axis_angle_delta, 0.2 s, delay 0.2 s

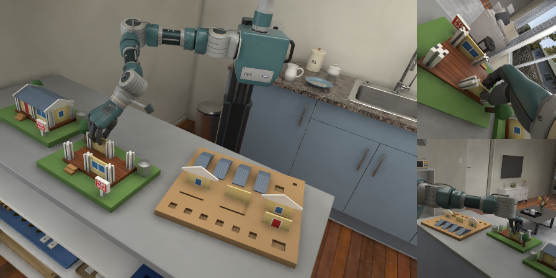R 464 -539 947, -11 -25 -96, 85 -53 5, 3, tips 15 37 125, 24 55 126, 7 55 126, -10 41 62, -21 40 56. Base. Camera 1323 -265 1538, -85 9 -53, 1 99 15

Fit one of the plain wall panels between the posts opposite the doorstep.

position: 0.0 0.0 0.0; gripper: 1.3; thumb: 0.0 -0.6 0.0; index: 0.0 0.6 0.0; middle: 0.0 0.7 0.0; ring: 0.0 0.0 0.0; little: 0.0 0.0 0.0
base: 0.0 0.0 0.0
